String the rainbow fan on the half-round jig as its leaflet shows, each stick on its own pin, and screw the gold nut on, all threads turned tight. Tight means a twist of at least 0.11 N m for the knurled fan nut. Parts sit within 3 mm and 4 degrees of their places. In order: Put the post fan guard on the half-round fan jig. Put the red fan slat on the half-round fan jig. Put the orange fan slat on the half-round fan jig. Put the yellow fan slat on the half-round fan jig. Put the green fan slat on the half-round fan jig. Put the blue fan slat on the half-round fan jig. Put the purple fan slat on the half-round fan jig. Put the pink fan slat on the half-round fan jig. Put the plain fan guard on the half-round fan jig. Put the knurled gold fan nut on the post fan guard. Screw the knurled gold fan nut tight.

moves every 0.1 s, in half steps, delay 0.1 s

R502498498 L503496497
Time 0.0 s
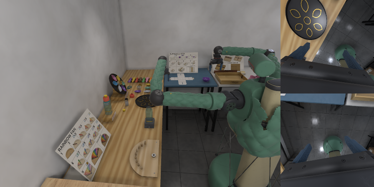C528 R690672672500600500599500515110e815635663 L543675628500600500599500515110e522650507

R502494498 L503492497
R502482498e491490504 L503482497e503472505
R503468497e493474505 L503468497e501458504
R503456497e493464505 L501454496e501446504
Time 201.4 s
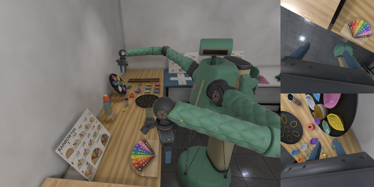C528 R436671701492598484413501550042e566623728 L517642379500600500490500600110e637618350

R445542588499548504500e463494481
R442558567499544504500
R442572548499540504500
R446590529499540504500
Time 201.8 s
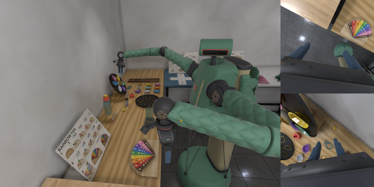C528 R424681719485598486436501577042e561623725 L517642379500600500490500600110e637618350

R451602516501538504500
R464596504501532504500
R476590499502528502500
R486572497500522502500e463516481
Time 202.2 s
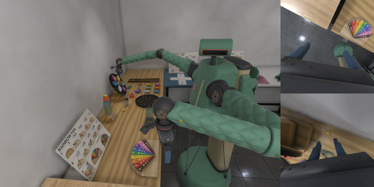C528 R415703724480598491460500592042e552628722 L517642379500600500490500600110e637618350

R493556494500516502500e471508483
R499544496502510500500e474514486
R500536498502508500500e478514487
R500526500
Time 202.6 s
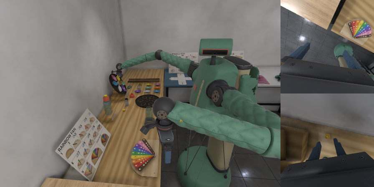C528 R413716723479598494471500596042e548631720 L517642379500600500490500600110e637618349

R502516500500502500500
R504512501
R502506498
R502504498
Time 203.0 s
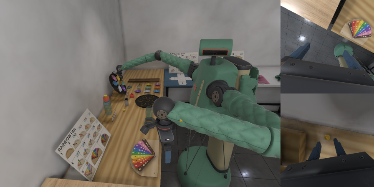C528 R413720723479598494472500596042e547632719 L517642379500600500490500600110e637618350

R502502498
hold
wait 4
R503496497
hold
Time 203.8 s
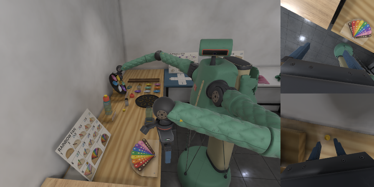C528 R413721723479598494472500596042e546632719 L517642379500600500490500600110e637618350

hold
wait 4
R502504500
R500514502500502502500
R498522502
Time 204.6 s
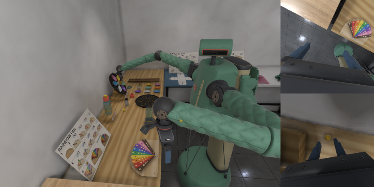C528 R413722723479598494472500596042e546633719 L517642379500600500490500600110e637618350

R496528501
R494530499
R495530497
R497524497
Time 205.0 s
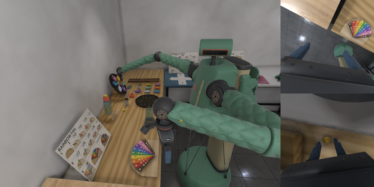C528 R412728723478597494473500596042e544635718 L517642379500600500490500600110e637618350

R498518498
R500512498
R500504498
R500500500
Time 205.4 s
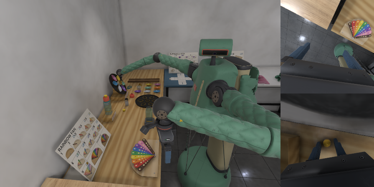C528 R411733723478597494473500596042e542637716 L517642379500600500490500600110e637618350

hold
hold
R502496498500500500474
hold
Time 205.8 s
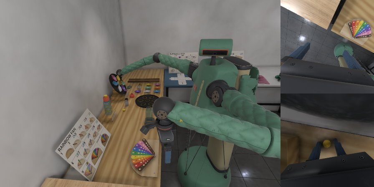C528 R410734723478597494473500596042e542637716 L517642379500600500490500600110e637618350

hold
hold
hold
R502492500
R502486500
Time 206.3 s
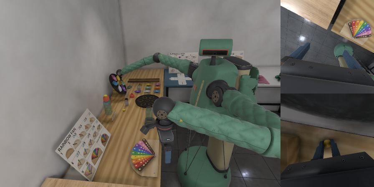C528 R410734723478597494473500596022e542637716 L517642379500600500490500600110e637618350

R506478501500500500490
R508472500
R510466500
R508466502
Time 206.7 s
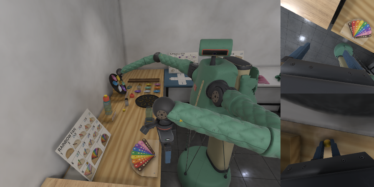C528 R411730723478597494473500596022e543636717 L517642379500600500490500600110e637618350

R508474502
R504482499
R502490500
R502494500
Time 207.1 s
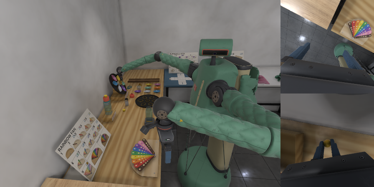C528 R412725723478597494473500596022e545635718 L517642379500600500490500600110e637618350

hold
hold
R506478501500494500500
R513456505500488500500
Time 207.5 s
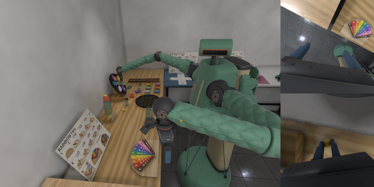C528 R412725723479597494472500596022e545634718 L517642379500600500490500600110e637618350

R530434513500480500500e520484513
R549420521500470500500e540478521
R569408520500460500500
R582406510500452500500
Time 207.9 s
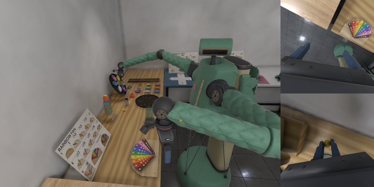C528 R420710726480597490455500589022e553631723 L517642379500600500490500600110e636618349

R582412492498450500500
R580426471498450498500
R574444445500448498500
R569454421500444500500
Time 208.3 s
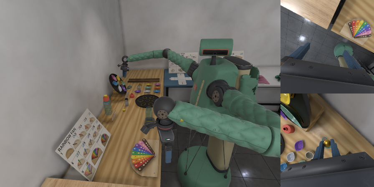C528 R437693723485597483426500567022e570631730 L517642379500600500490500600110e637618350

R562468397500438500500
R556476379500428498500e496494499
R546486367500422498500e477482491
R541494362498418498500
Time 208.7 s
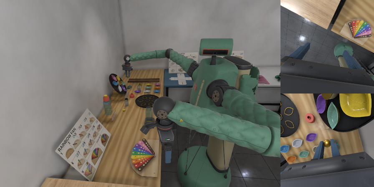C528 R449687700494598479403499523022e578633733 L517642379500600500490500600110e637617350

R537498363498416498500
R533500362498414500500
R530506369498414500500
R529506373500412500500e427474467
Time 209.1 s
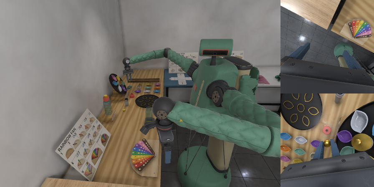C528 R456688671508598480408499461022e571629730 L517642379500600500490500600110e636617350

R527506373500412500500e419468459
R524506374500412500500e416468454
R523508378500412498500e413476450
R523506382500412498500e408480442
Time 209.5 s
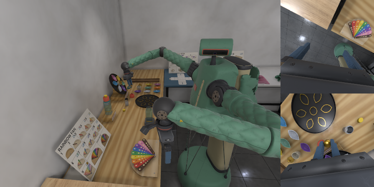C528 R461690644519598490452500412022e556624723 L517642379500600500490500600110e637618350

R520506386498414500500e410478437
R519504387498414500500e414478435
R521502390498414500500e417480432
R521500388500412500500e416480426
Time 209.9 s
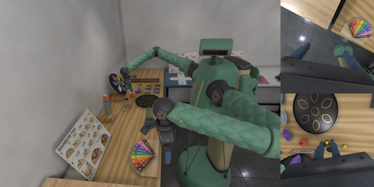C528 R465691618522597504517500401022e538619711 L517642378500600500490500600110e637618350

R520500392500414500500e419484422
R522496392498416500500e424484419
R525492391498414500500e428484418
R529488392498414500500e433484415
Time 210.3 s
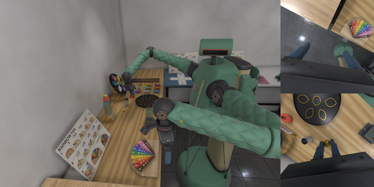C528 R469691593515597517573500432022e521614696 L517642378500600500490500600110e637618350

R533482391500412500500e436482412
R535476391500412502500e442480411
R539476392498414500500e448480412
R541476390498414500500e451484409
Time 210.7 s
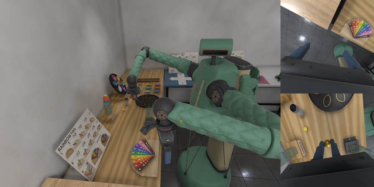C528 R475688569501597523600501492022e509609678 L517642378500600500490500600110e637618350

R542478386498412500500e452486403
R538482386500414500500e455490402
R538490379500414500500e455494398
R534498376498416500500e458504394
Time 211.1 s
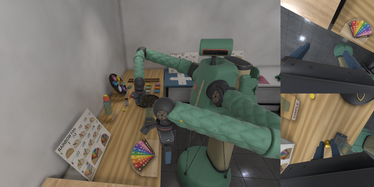C528 R484684543487597519583500556022e499605659 L517642378500600500490500600110e637617350

R533506372498414500500e460514386
R532510366500412500500e462516385
R530514367500416500500e467524384
R528518367498420500500e472528387
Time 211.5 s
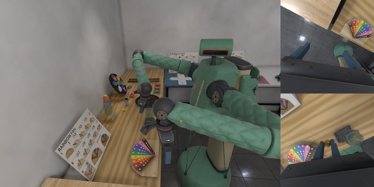C528 R490686514479597508532499595022e490605635 L517642378500600500490500600110e637617350

R528522369498424500500e478530390
R525526370498426500500e483538385
R528532369498428500500e487542384
R525536372498434502500
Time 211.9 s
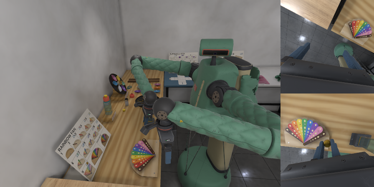C528 R496692484479598495475499597022e485611611 L517642378500600500490500600110e637617350

R526542375498438502500
R524544384498446500500
R520546402498456500500
R518546422498464500500
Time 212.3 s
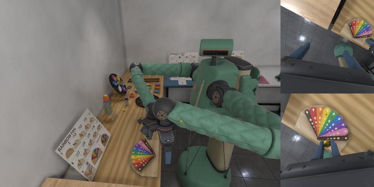C528 R501702457483598486435500576022e484620588 L517642378500600500490500600110e637617350

R514546440498470500500
R510542457498478502500
R506538475500484502500
R505532487500490500500
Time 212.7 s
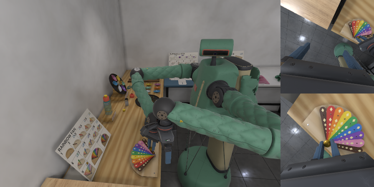C528 R504712444486597482421500561022e485628576 L517642378500600500490500600110e637616350

R503526497500494500500
R502520500
R502512502
R502506502
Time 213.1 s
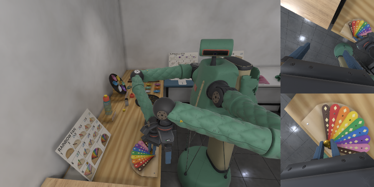C528 R504718443487597482419500558022e486632573 L517642378500600500490500600110e637616350

R502504502
R502502502
R502500502
hold
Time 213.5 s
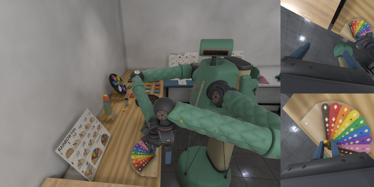C528 R504719443487597482419499558022e486633573 L517642378500600500490500600110e637616350

hold
hold
hold
hold
R501496504
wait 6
R505498507
R506498510
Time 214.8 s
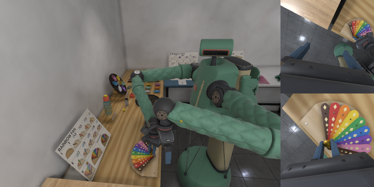C528 R504719443487597482419499558022e485633573 L517642378500600500490500600110e637616350

R509496514
R512496519
R512498521
R512498519
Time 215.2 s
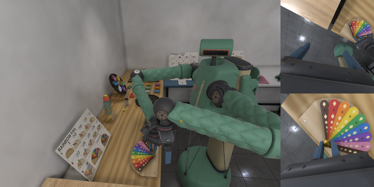C528 R505719446486597482419499558022e485633575 L517642378500600500490500600110e637616350

R509500514
R506500512
R505502507
R503504503
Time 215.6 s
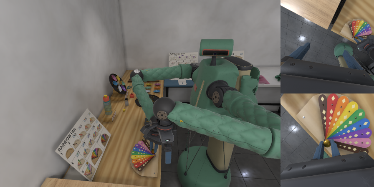C528 R507720449487597482419499558022e485633577 L517642378500600500490500600110e637616350

R504504501
R503502503
R502502502
R502502502
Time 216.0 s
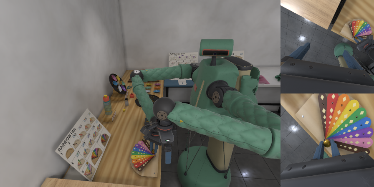C528 R507721449487597482419499558022e485634577 L517642378500600500490500600110e637616350

R502502502
R502504502
R502506502
R502504502
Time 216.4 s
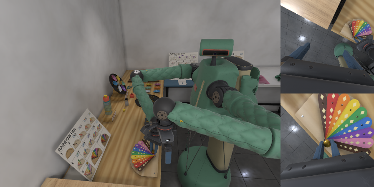C528 R507722449487597482419500558022e485634577 L517642378500600500490500600110e637616350

hold
hold
R502500502500526500500
R502500502500554500500
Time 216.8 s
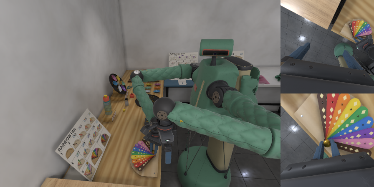C528 R507723449487597482419500558022e485635577 L517642378500600500490500600110e637616350

R502498502500572500500
R502498502498586500500
R502498502498592500500
R502498502500588500500
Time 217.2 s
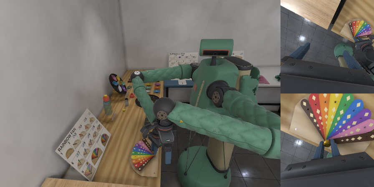C528 R507723449480597490458500591022e486635572 L517642378500600500490500600110e637616350

R502498502500576500500
R502498502500566500500
R502498502500546500500
R502498502500526500510
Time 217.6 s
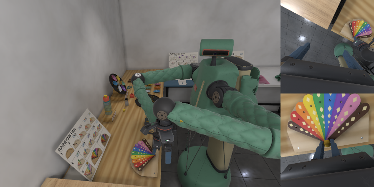C528 R507723449478597503514500599022e487637566 L517642378500600500490500600110e637616350

R502498502500512500500
hold
hold
R502496500500496500500
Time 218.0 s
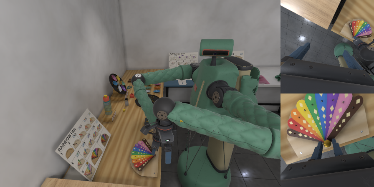C528 R507723449478597506527500596032e488638565 L517642378500600500490500600110e637616350

R502496500498476498500
R502496502499454494500
R502498502500436492500
R502498502500424490500
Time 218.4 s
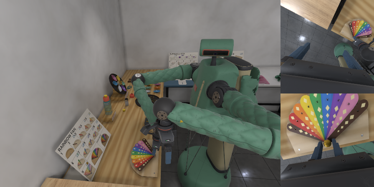C528 R507723449480598503510499600032e487638567 L517642378500600500490500600110e637616350

R502498502503418488500
R502498500505412489500
R502498502507408489500
R502496502506410491500
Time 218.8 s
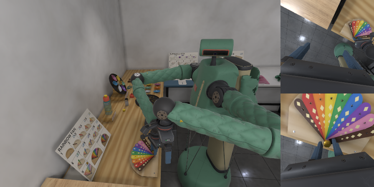C528 R507723449489599495451499587032e485639572 L517642378500600500490500600110e637616350

R502496502508412494500
R503496503510420494500
R504496501509430496500
R502498500507444497484
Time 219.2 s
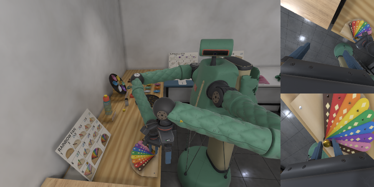C528 R507723449499600497408500540032e485639573 L517642378500600500490500600110e637616350

R502498502504468501500
hold
hold
hold
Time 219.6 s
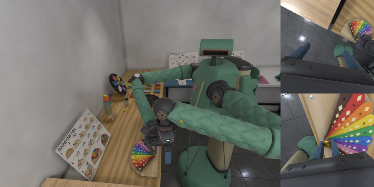C528 R507723449500600500401500514023e486639571 L517642378500600500490500600110e637616350

hold
R502496502500534500500
R502496502500570500490
R502496502500592500500e503504488
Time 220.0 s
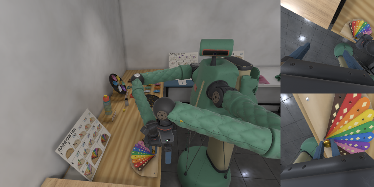C528 R507723449500600500405500531023e486639571 L517642378500600500490500600110e637616350

R502496502500604500500
R502496502500610500500
R502498502500612500500
R502496502500612500500
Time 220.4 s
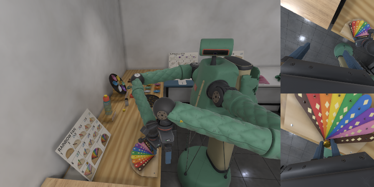C528 R507723449500600500455500589022e486639571 L517642378500600500490500600110e637616350

R502496502500610500500
R502498502500608502500e502504490
R502498502500610502500
R502496500500612500500
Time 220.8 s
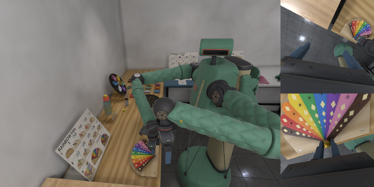C528 R507723449500600500535500594022e486639571 L517642378500600500490500600110e637616350

R502496502498612500500
R502496502500612500500e502502490 Le495490503
R502496502500608500500
R502496500500612500500
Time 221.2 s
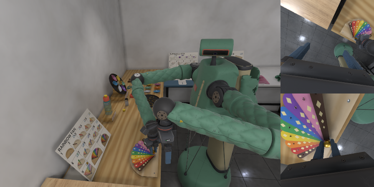C528 R507723449500600500593500537022e486639571 L517642378500600500490500600110e637616350

R502498502500612502500
R502498502500610502500
R502496502500610500500
R502496502500610500500
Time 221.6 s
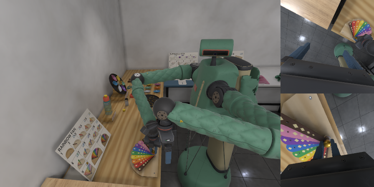C528 R507723449500600500590500456022e486638571 L517642378500600500490500600110e637616350

R502498502500612500500
R502498502500610500500
R502498502500610500500
R502496502500608500500e503502486
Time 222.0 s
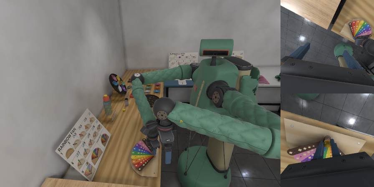C528 R507723449500600500526500403022e486639571 L517642378500600500490500600110e637616350

R502496502500608500500
R502498502502610500500
R502500502502598500500
R502496502500588500500
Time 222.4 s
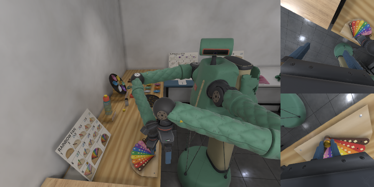C528 R507723449500600500448500415022e486638571 L517642378500600500490500600110e637617350

R502496502500560500500
R502496502500536500500
R502496502500516502500
hold
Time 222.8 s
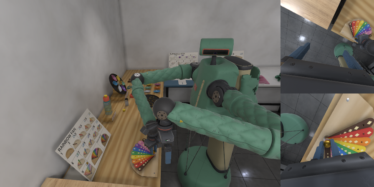C528 R507723449500600500419500441022e486638571 L517642378500600500490500600110e637616350

hold
R502496502500500500510
R502496502500500500509
hold
hold
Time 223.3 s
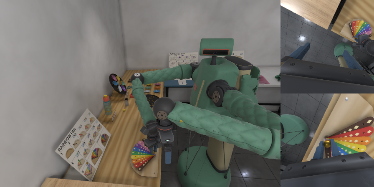C528 R507723449500600500419500442032e486638571 L517642378500600500490500600110e637616350

R502498502500496500500
R502498502500468500500
R502498502500436500500
R502496502500412500500
